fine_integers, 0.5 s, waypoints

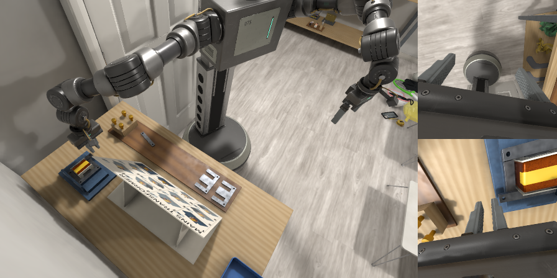R 130 -783 76, 0 0 -100, 36 -93 0, 16. L 611 71 279, 0 0 -100, 0 -100 0, 110. Base. Camera 785 -710 901, -45 36 -82, 54 84 7
12983,-78343,7573,30879,5718,-11,1560,61140,7056,27910,31415,-6,-7,11000,0,0,0

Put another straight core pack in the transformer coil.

13435,-79115,6373,30853,5719,-55,1560,61171,7013,27947,31436,-15,-62,11000,-11,0,3
